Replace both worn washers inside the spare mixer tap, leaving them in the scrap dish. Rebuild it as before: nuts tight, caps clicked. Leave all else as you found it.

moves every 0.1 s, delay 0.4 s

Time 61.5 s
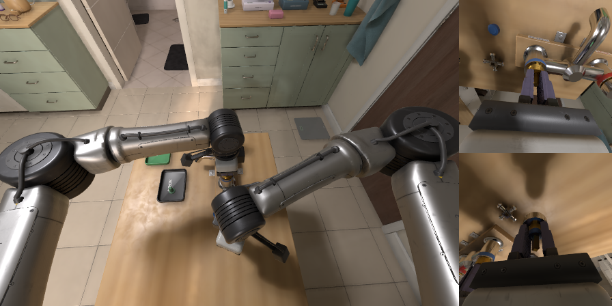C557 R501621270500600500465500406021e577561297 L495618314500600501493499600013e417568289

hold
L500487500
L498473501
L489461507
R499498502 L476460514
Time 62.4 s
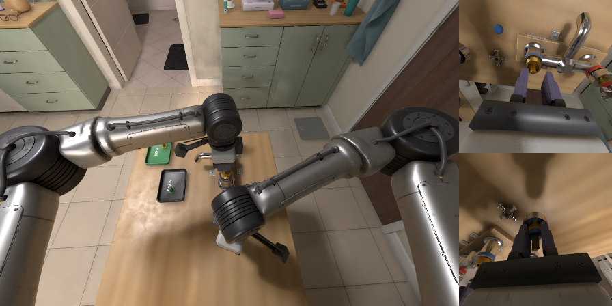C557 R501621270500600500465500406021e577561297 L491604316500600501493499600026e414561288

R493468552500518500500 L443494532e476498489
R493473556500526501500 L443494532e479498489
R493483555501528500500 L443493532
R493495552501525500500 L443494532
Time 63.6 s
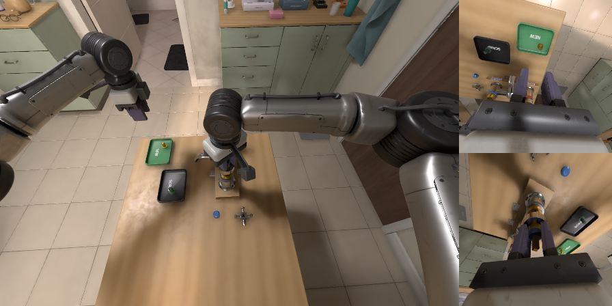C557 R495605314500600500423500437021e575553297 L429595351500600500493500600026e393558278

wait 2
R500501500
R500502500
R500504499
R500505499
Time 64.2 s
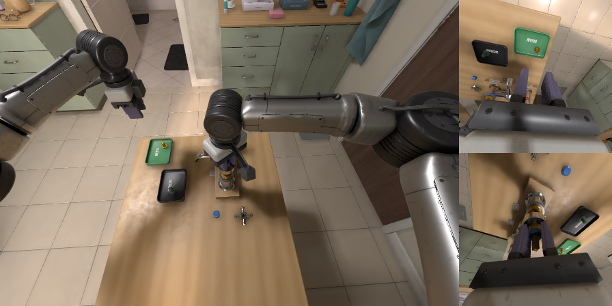C557 R495605314500600500423500436021e575553297 L428595352500600500493500600026e393558278

R500505500
R500504501
R500504501
R500505500
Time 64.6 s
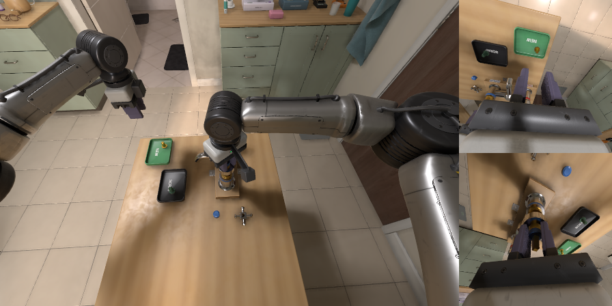C557 R495607313500600500423500436021e575554297 L428595352500600500493500600026e393558278

R500505500
R500505500
R500505500
R500505500
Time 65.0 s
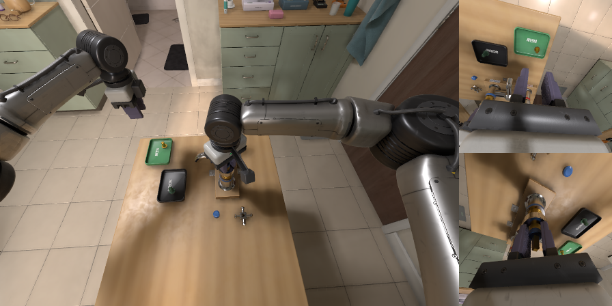C557 R495609314500600500423500436021e575555297 L428595352500600500493500600026e393558278

R500505500
R500505500
R500504500
R500504500
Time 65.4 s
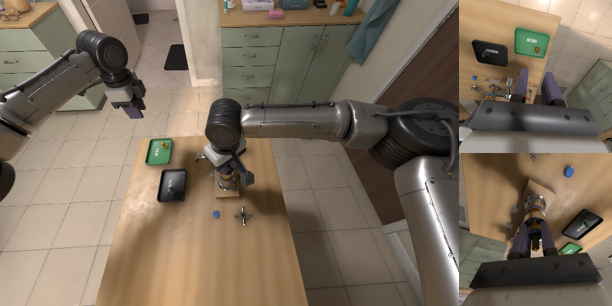C557 R495611313500600500423500436021e575556297 L428595352500600500493500600026e393558278

R500504500
R500505500
R500504500
R500504500499500500533
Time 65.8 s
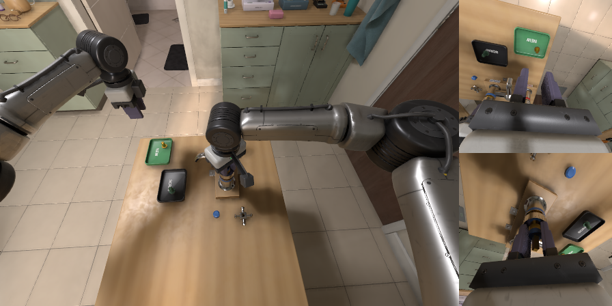C557 R495613313500600500423500436021e575558297 L428595352500600500493500600026e393558278

hold
hold
hold
hold
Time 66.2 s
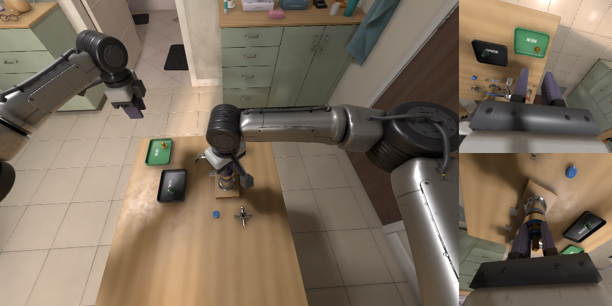C557 R495614314500600500423500436021e575558297 L428595352500600500493500600026e393558278

hold
hold
hold
hold
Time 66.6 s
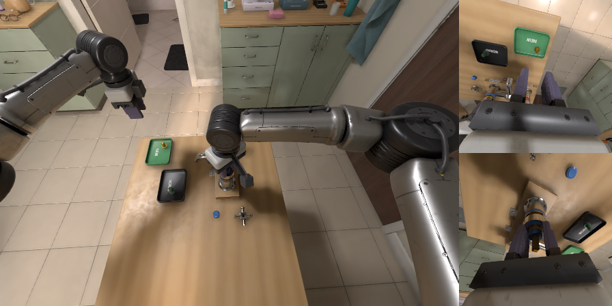C557 R495615314500600500423500436036e575559298 L428595352500600500493500600026e393558278

hold
R500506500
R500511500500500500460
R500510500500500500460
R500503500500500500460
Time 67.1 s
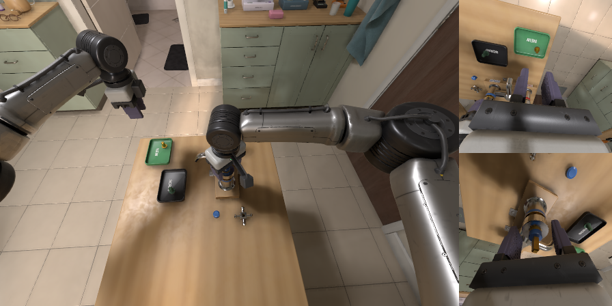C557 R495615314500600500423500436054e575559298 L428595352500600500493500600026e393558278

R500500500500500500460
R499500500500500500460
R499500500500500500490
R500500500500500500490
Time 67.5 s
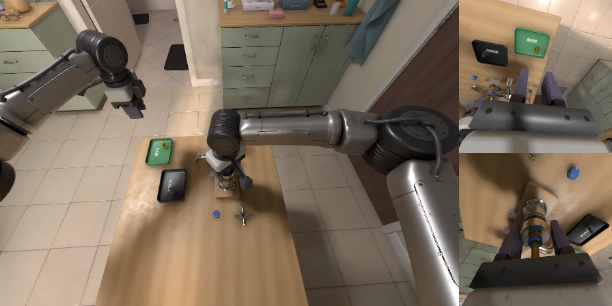C557 R495618314500600500423500436045e575561298 L428595352500600500493500600026e393558278

R500500500500500500490
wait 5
R499500500501524500500e498495500
R499500500501548500500
R499500500500560500500
R500500500500561500500e499497500
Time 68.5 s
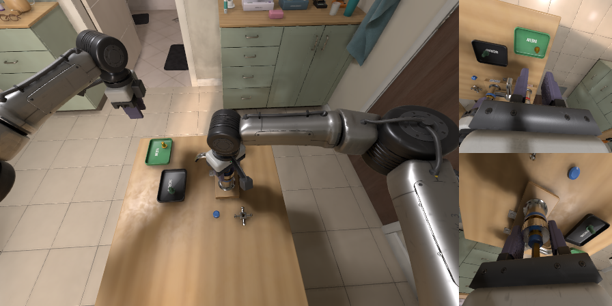C557 R495618314500600500423500436044e575561298 L428595352500600500493500600026e393558278

R500500500500562500500
R500500500500561500500
R500500500500561500500e498497500
R500500500500562500500
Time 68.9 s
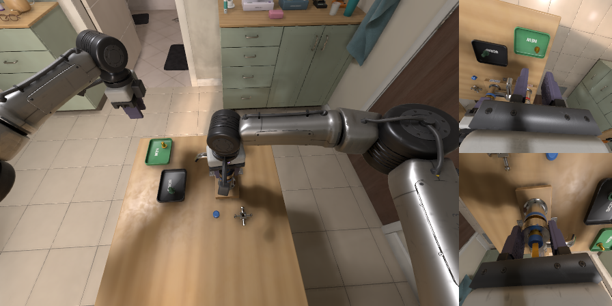C557 R495618314500600500400500507044e575559298 L428595352500600500493500600026e393558278

R500500500500562500500e498495500
R500500500500561500500
R500500500500561500500e498496500
R500500500500561500500
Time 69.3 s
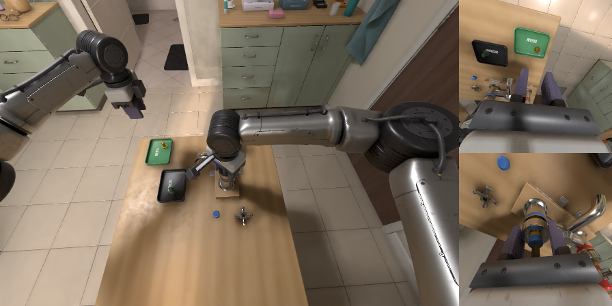C557 R495618314500600500441500581044e574558298 L428594352500600500493500600026e393558278

R500500500500562500500e500493499
R500500500501562500500
R500500499501561500500
R500500499500561500500
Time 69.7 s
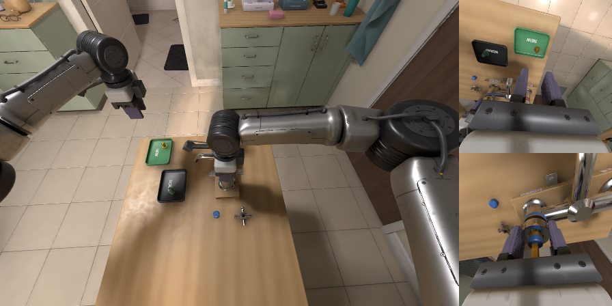C557 R495618314500600500523500597044e574557298 L428595352500600500493500600026e393558278

R500500499500561500500e497495500
R500500499500562500500
R500500499500561500500e499492499
R500500499500562500500
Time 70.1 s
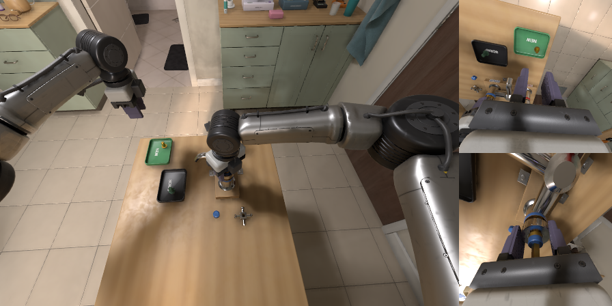C557 R495618314500600500589500545044e574555297 L428594352500600500493500600026e393558278

R500500499500561500500
R500500499500557500510e499493499
R500500499500537500507
R500500499500516500500
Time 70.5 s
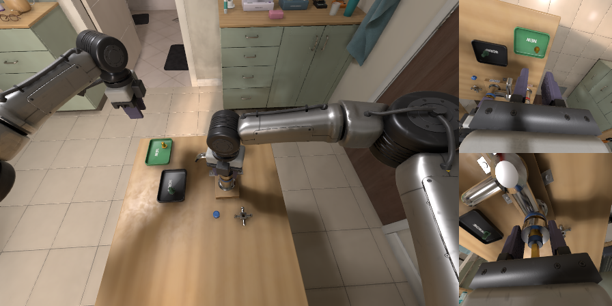C557 R495618314500600500592500460044e573552297 L428594352500600500493500600026e393558278

hold
hold
hold
R500500501500495500500
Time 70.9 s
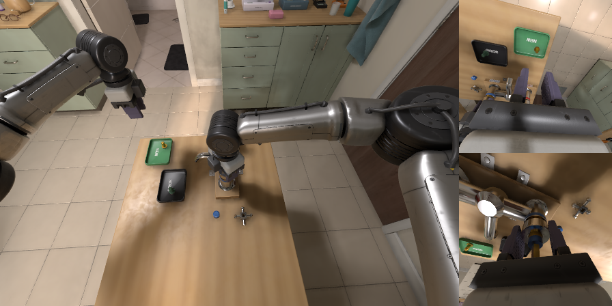C557 R495618314501600500558500418044e572551297 L428594352500600500493500600026e393558278

R500500501500476500500
R500500500500454500500
R500500500500442500500e501506501
R500500500500440500500
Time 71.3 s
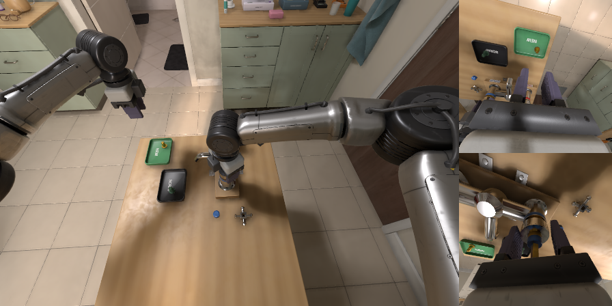C557 R495618313500600500559500419051e572551297 L428594352500600500493500600026e393558278

R500500500500440500500e502503500
R500501500500440500500
R500500500500440500500
R500500500500439500500e499505501
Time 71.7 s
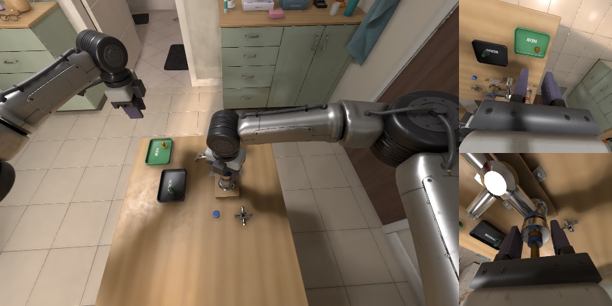C557 R495618314500600500598500479051e573553297 L428595352500600500493500600026e393558278

R500500500500439499500
R499500500500440500500
R499500500500440500500e501502500
R500500500500440500500
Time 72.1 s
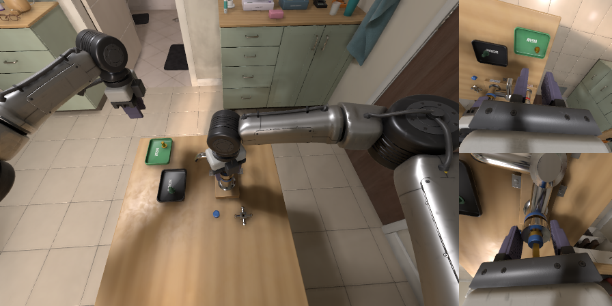C557 R495618314500600500580500560051e574555297 L428594352500600500493500600026e393558278

R500499500500439499500
R501500500500440499500e501503500
R500500500500440500500
R500500500500440500500
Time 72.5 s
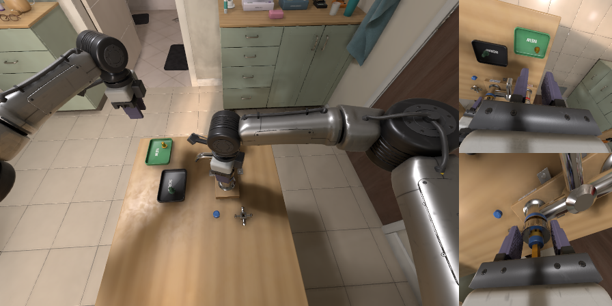C557 R495618314500600501507500600051e574557298 L428595352500600500493500600026e393558278

R500500500500439500500e501501500
R500500500500439500500
R500500500500440500500
R500501500500440500500e501502500
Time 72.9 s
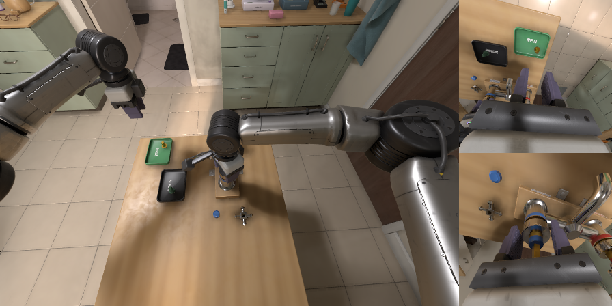C557 R495618314500600500429500571051e574558298 L428594352500600500493500600026e393558278

R500500500500440500500
R500499500500443500460
R500500500500463500460
R500500500500485500460
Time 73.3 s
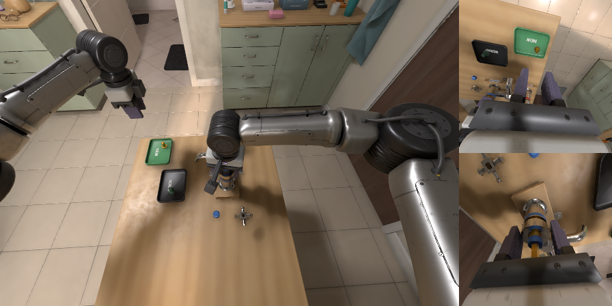C557 R495618314500600500400500493051e575559298 L428594352500600500493500600026e393558278

R500500500500498500460
R499500500500500500490
R499500500500501500490
R499500500500500500490
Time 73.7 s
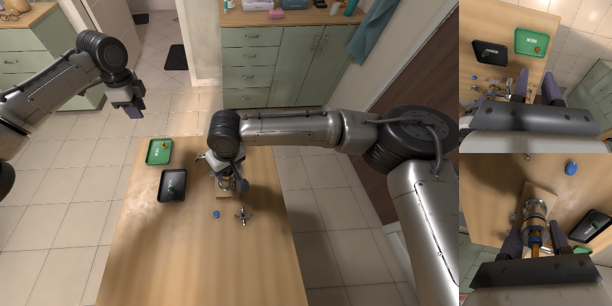C557 R495618314500600500419500442044e575560298 L428595352500600500493500600026e393558278

hold
hold
hold
hold
R499500500500525500500e499497500
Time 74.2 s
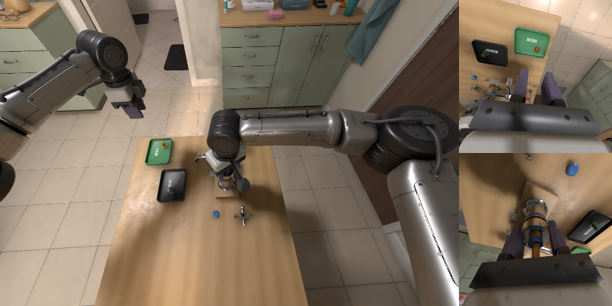C557 R495618314500600500419500442044e575560298 L428595352500600500493500600026e393558278

R499500500500549500500
R499500500500561500500
R499500500500561500500e498496500
R500500500500561500500
R500500500500561500500
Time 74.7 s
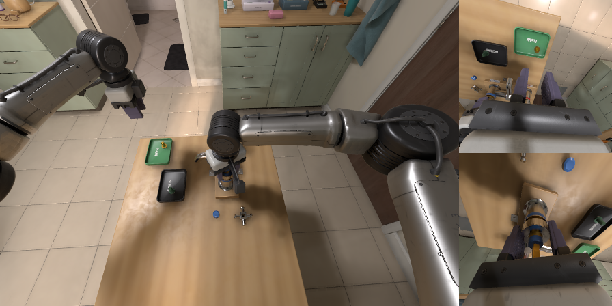C557 R495618314500600500404500471044e575560298 L428595352500600500493500600026e393558278

R500500500500562500500e499497500
R500500500500562500500
R500500500500561500500e498496500
R500500500500561500500
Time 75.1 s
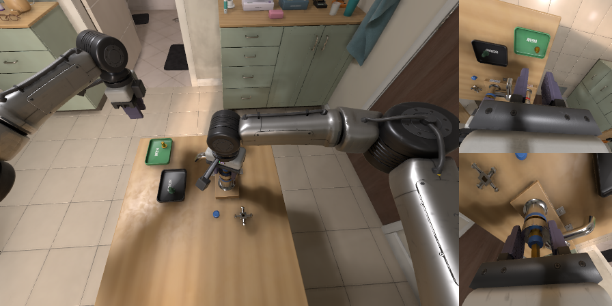C557 R495618314500600500416500554044e574559298 L428594352500600500493500600026e393558278

R500500500500561500500e498496500
R500500500500561500500
R500500499500562500500e498495500
R500500499500562500500
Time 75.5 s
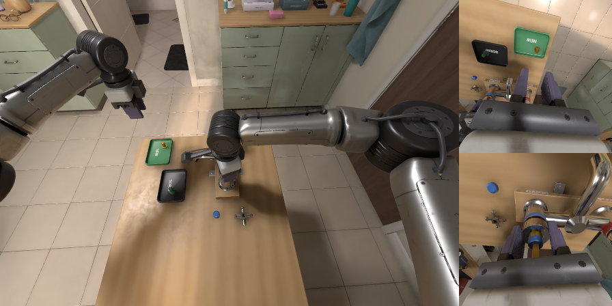C557 R495619314500600500488500599044e574558298 L428595352500600500493500600026e393558278

R500500499500561500500e500493499
R500500499500561500500
R500500499500561500500
R500501499500562500500e497496500
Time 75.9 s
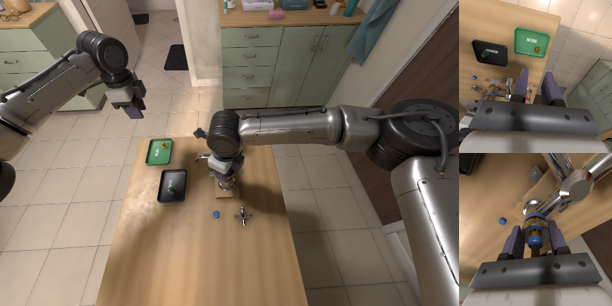C557 R495619314500600500568500573044e574557297 L428595352500600500493500600026e393558278

R500500499500562500500
R500500499500561500500
R500500499500561500500e499493499
R499501499500558500510
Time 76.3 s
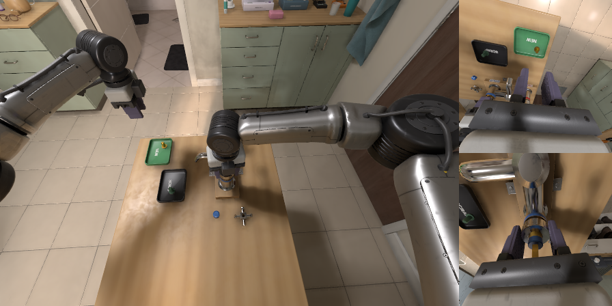C557 R495619314500600500600500496044e573554297 L428594352500600500493500600026e393558278

R499500499500537500507
R499500499500515500500
hold
R500500500500496500500
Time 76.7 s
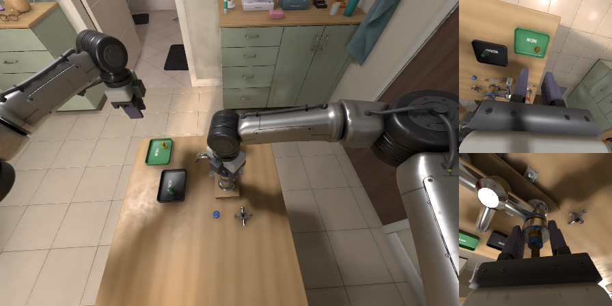C557 R495619314500600500562500422044e573552297 L428594352500600500493500600026e393558278

R501500501500476500500
R501500501500454500500e502502500
R500500500500442500500
R500500500500440500500
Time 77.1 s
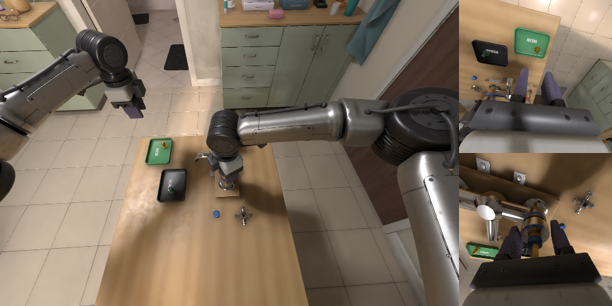C557 R495618313500600500553500415051e573551297 L428594352500600500493500600026e393558278

R500501500500440500500e500506501
R500500500500440500500
R500500500500439500500
R500500500500439500500e502503500
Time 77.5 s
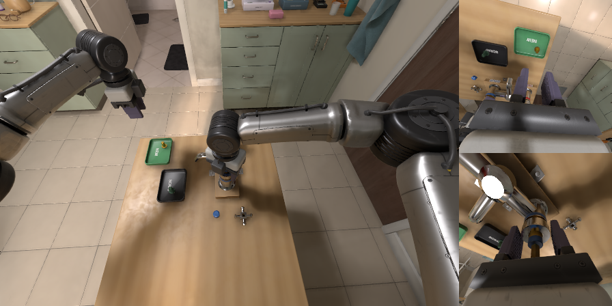C557 R495619314500600500596500472051e573554297 L428594352500600500493500600026e393558278

R500500500500440500500
R500500500500440500500
R500500500500440500500e501502500
R500500500500439500500
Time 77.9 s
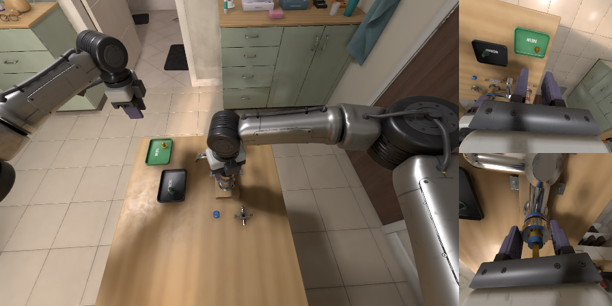C557 R495619314500600500584500554051e574556297 L428595352500600500493500600026e393558278

R500500500500440500500
R500501500500440500500
R500500500500440500500e500501500
R500499500500439500500
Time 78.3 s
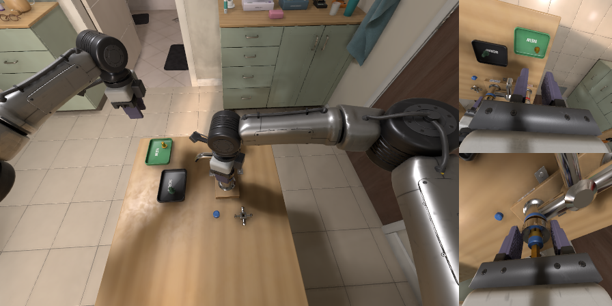C557 R495619314500600500514500599051e574557298 L428594352500600500493500600026e393558278

R500499500500439500500
R500500500500440500500e501502500
R500501500500440500500
R500500500500440500500
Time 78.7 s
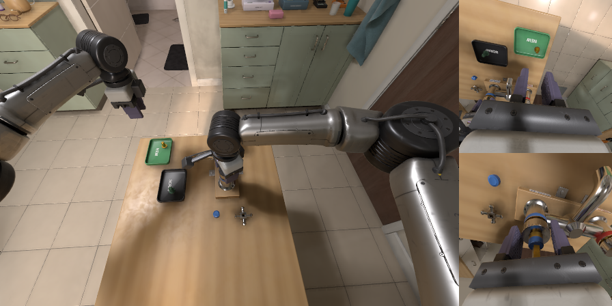C557 R495619314500600500435500576051e574558298 L428594352500600500493500600026e393558278

R500500500500439500500e501502500
R500499500500443500460
R500500500500463500460
R500501500500485500460
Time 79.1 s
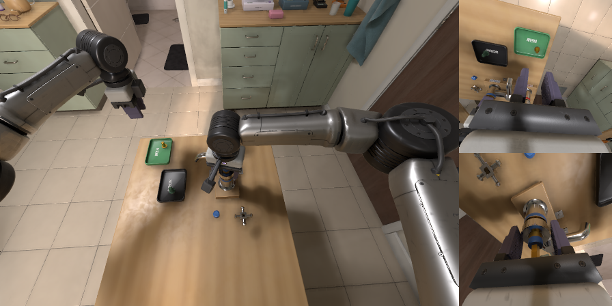C557 R495619314500600500400500500051e574560298 L428594352500600500493500600026e393558278

hold
hold
hold
R500500500500501500460
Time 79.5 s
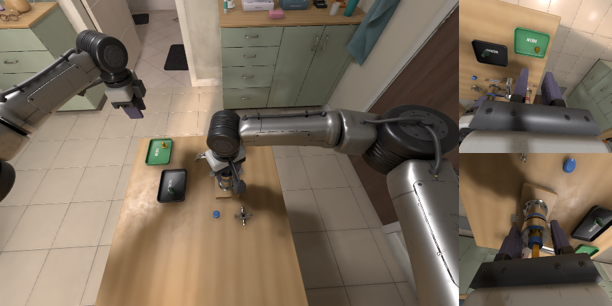C557 R495619314500600500414500448051e574560298 L428595352500600500493500600026e393558278

R499500500500501500490
R499500500500500500490
R499500500500500500490
hold
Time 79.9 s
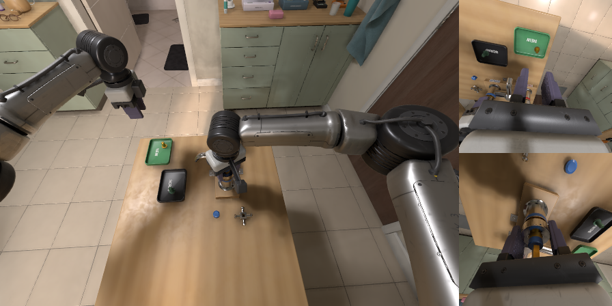C557 R495619314500600500414500448044e575561298 L428595352500600500493500600026e393558278

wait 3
R499500500500524500500
R499500500500548500500e499497500
R499500500500561500500
R499500500501562500500e498496500
R500500500501562500500
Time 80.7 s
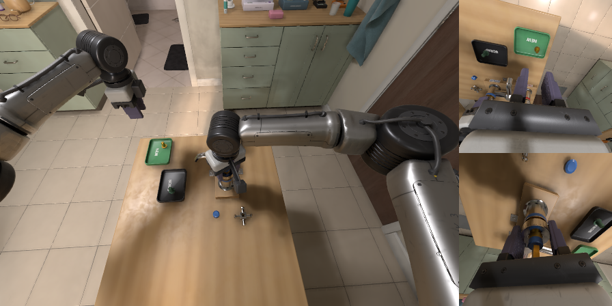C557 R495619314500600500413500450044e574561298 L428595352500600500493500600026e393558278

R500500500500561500500e498496500
R500500500500561500500
R500500500500561500500
R500500500500561500500e499497500
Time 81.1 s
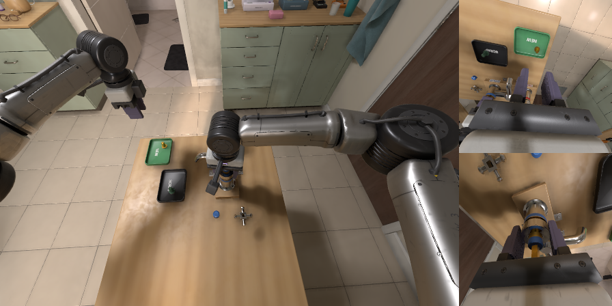C557 R495619314500600500405500532044e574559298 L428595352500600500493500600026e393558278

R500500500501562500500
R500500500501562500500e498495500
R500500500501561500500
R500500499501561500500e500493499
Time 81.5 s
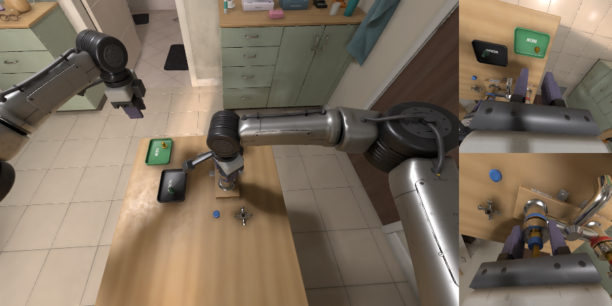C557 R495619314500600500463500593044e574558298 L428594352500600500493500600026e393558278

R500500499501562500500
R500500499500562500500
R500500499500561499500e498495500
R500500499500561500500
